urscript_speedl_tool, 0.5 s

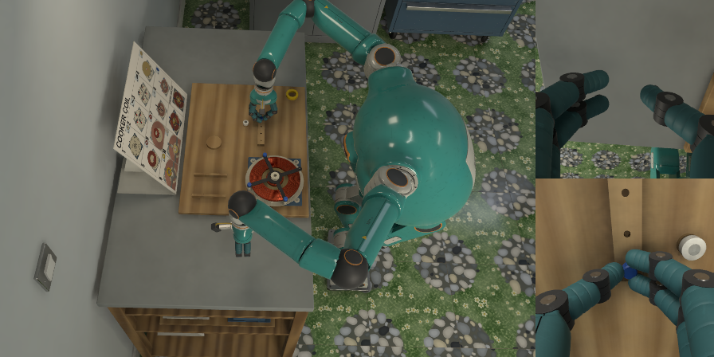R 46 1506 1146, 1 100 -1, -100 1 1, 2, tips 0 -9 145, 12 9 146, -12 10 147. L -11 1407 619, 1 100 0, -4 0 100, 26, tips 0 22 145, 12 -21 146, -12 -21 146. Base. Camera 1552, 4 86 51, 100 -4 0

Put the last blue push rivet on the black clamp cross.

speedl(in_tool([0.012, -0.008, -0.042, 0.00, 0.00, 0.00]), a=5) # right
rq_move(255) # right
set_thumb([0.000, 0.002, 0.000]) # right
set_index([0.000, 0.000, 0.000]) # right
set_middle([0.000, 0.000, 0.000]) # right
speedl(in_tool([0.000, 0.000, 0.000, 0.00, 0.00, 0.00]), a=5) # left
rq_move(204) # left
set_thumb([0.000, 0.000, 0.000]) # left
set_index([0.000, 0.000, 0.000]) # left
set_middle([0.000, 0.000, 0.000]) # left
set_base([0.000, 0.000, 0.000])
